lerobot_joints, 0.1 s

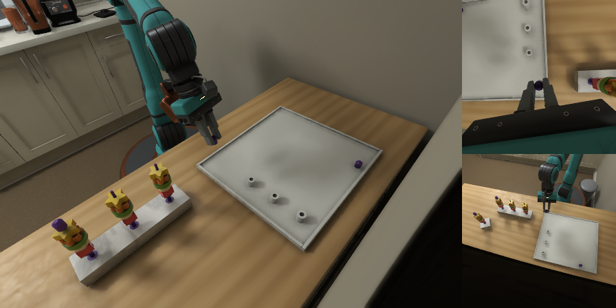R joints 12 -14 114 10 63 150, 573 -68 153, 33 10 -94, 26 -97 -1, 17. Camera 974 -306 540, -58 42 -70, 63 77 -6
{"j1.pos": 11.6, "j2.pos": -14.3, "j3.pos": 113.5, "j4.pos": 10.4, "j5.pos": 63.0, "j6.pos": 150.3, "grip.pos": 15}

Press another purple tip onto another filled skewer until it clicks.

{"j1.pos": 19.0, "j2.pos": -13.0, "j3.pos": 110.0, "j4.pos": 11.0, "j5.pos": 65.6, "j6.pos": 146.8, "grip.pos": 0}
